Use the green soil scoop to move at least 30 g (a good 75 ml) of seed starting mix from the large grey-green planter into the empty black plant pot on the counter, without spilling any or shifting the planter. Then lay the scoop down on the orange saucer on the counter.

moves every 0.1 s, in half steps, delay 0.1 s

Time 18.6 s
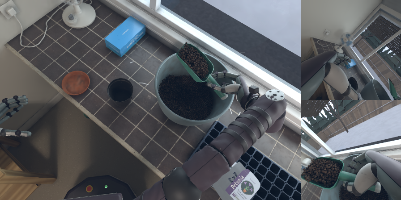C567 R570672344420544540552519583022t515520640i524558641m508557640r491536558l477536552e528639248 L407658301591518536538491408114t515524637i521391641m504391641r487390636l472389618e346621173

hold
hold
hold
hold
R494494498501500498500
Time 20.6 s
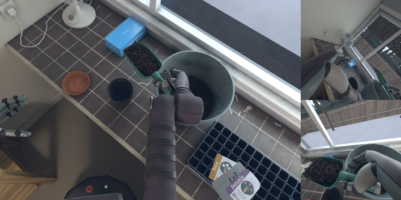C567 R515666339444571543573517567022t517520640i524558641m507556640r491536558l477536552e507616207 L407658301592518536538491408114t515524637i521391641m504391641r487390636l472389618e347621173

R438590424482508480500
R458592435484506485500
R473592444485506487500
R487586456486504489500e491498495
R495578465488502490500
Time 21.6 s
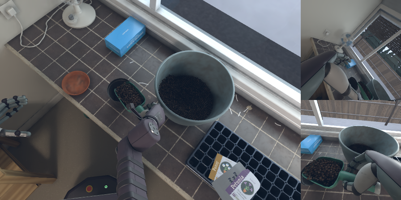C567 R503699319462587531580514559022t517520640i524558641m507556640r491536558l477536552e500615198 L407658301591518536538491408114t515524637i521391641m504391641r487390636l472389618e346621173

hold
Rt503540485i496478490
hold
hold
R500498500
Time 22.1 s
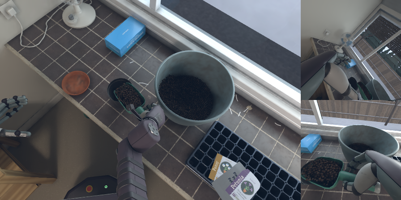C567 R503700319463588530580514558022t516520640i527557641m508557640r491536558l477536552e500615198 L407658301591518536538491408114t515524637i521391641m504391641r487390636l472389618e346621173

Ri493480491
R500498503
R500498500
R500498500t504540485i496478490
hold
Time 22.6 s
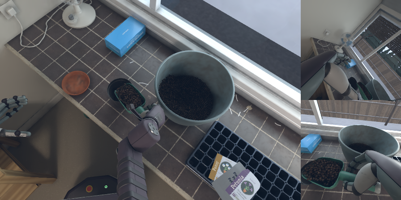C567 R503700319463588530580514558022t516520640i524558642m507557640r491536558l477536552e500615199 L407658301591518536538491408114t515524637i521391641m504391641r487390636l472389618e346621173

hold
hold
hold
hold
R497494503495502496500
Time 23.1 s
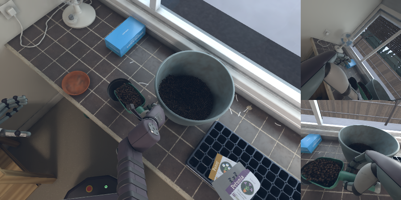C567 R503700319463588530580514558022t516520640i525558642m507557640r491536558l477536552e500615199 L407658301591518536538491408114t515524637i521391641m504391641r487390636l472389618e346621173

R494492508488502493500
R487488515480502486500
R484486520473502483500
R483482524470502480500
R480480525468502479500
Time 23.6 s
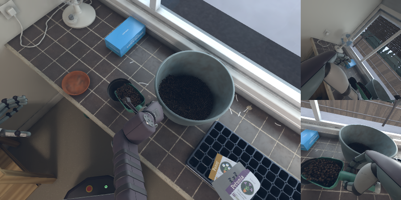C567 R502699321469592522582514556022t516520640i525558642m507557640r491536558l477536552e501615204 L407658300591518536538491408114t515524637i521391641m504391641r487390636l472389618e346621173

R478480526466500478500
R477480528466500478500
R476480529468500479500
R473478533471500479500
R472478534472500480500
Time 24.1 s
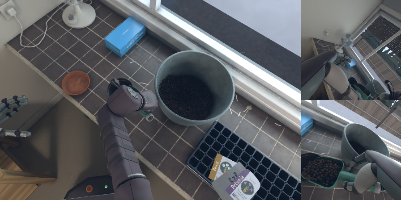C567 R499696326484599499584515552022t516520640i525558642m508557640r491536558l477536552e504616221 L407658301591518536538491408114t515524637i521391641m504391641r487390636l472389618e346621173

R471476533472500480500
R472478534475500480500
R471478536475500480500
R470480537475500480500
R470482537475500480500
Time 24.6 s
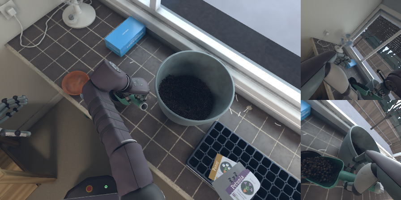C567 R494691332498598479586512549022t516520640i525558641m508557641r491536558l477536552e502621241 L407658301591518536538491408114t515524637i521391641m504391641r487390636l472389618e346621173

R470484537475500480500
R471486536475500480500
R475488531478500482500
R478492524483500486500
R487494513
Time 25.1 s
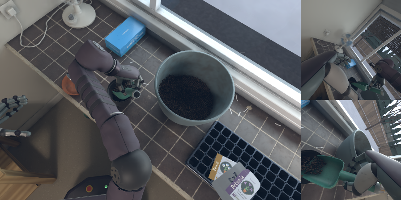C567 R488688340511591461588509547022t516520640i525558641m508557641r491536558l477536552e495629260 L407658301591518536538491408114t515524637i521391641m504391641r487390636l472389618e346621173

R495496503495500496500
hold
hold
hold
Rm497480489
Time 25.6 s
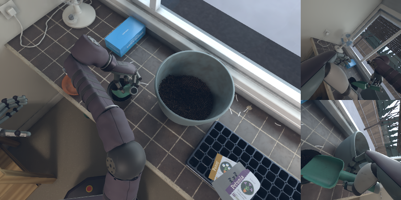C567 R487687341514589457588508546022t516520640i525558641m508557641r491536558l477536552e492632264 L407658301591518536538491408114t515524637i521391641m504391641r487390636l472389618e346621173

hold
Rm499481490
Rm502484492
hold
Rm500482490
